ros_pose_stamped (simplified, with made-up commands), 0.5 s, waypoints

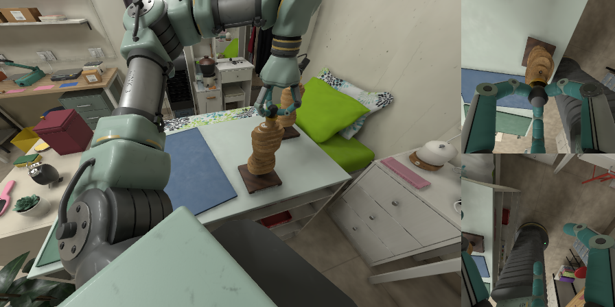R 572 -259 349, 0 0 -100, -70 -71 0, 131, tips 0 -112 126, 47 27 146, -47 27 146. L 457 240 307, 0 0 -100, 31 -95 0, 23, tips 0 20 130, 17 -10 131, -16 -9 131. Base. Head 43 45. Camera 85 56 542, 51 48 -71, 68 -73 0
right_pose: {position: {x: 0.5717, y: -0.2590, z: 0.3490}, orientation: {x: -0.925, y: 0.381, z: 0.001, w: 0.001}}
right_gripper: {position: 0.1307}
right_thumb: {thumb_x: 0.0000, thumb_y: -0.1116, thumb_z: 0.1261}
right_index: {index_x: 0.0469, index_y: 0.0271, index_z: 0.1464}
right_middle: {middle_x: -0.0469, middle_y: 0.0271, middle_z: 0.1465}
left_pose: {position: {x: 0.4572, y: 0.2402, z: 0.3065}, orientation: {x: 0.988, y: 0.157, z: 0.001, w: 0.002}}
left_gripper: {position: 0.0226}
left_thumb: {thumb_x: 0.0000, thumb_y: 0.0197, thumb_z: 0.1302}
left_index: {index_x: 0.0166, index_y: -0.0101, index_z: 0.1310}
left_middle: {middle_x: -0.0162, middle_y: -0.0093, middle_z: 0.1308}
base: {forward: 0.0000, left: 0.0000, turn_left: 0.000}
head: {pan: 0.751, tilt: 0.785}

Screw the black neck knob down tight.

right_pose: {position: {x: 0.5718, y: -0.2592, z: 0.3489}, orientation: {x: -0.925, y: 0.381, z: 0.001, w: 0.001}}
right_thumb: {thumb_x: 0.0000, thumb_y: -0.1111, thumb_z: 0.1264}
right_index: {index_x: 0.0470, index_y: 0.0272, index_z: 0.1463}
right_middle: {middle_x: -0.0467, middle_y: 0.0269, middle_z: 0.1463}
left_pose: {position: {x: 0.4572, y: 0.2395, z: 0.3062}, orientation: {x: 0.979, y: -0.205, z: 0.000, w: 0.003}}
left_gripper: {position: 0.0078}
left_thumb: {thumb_x: 0.0000, thumb_y: 0.0036, thumb_z: 0.1192}
left_index: {index_x: -0.0072, index_y: 0.0042, index_z: 0.1111}
left_middle: {middle_x: 0.0074, middle_y: 0.0037, middle_z: 0.1111}
base: {forward: 0.0000, left: -0.0001, turn_left: -0.001}
